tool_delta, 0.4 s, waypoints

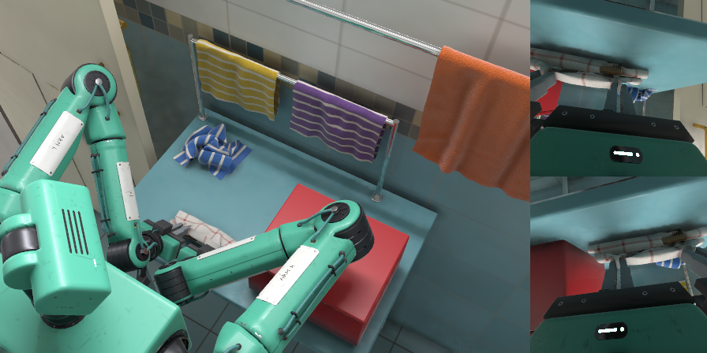R -120 1268 663, 41 62 66, -85 1 53, 7. L -226 1269 730, 42 62 66, -85 1 53, 7. Base. Camera 1328, -1 82 57, 100 1 0

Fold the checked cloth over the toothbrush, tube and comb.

R511500500500492499499 L510500498500492500499 B500500500
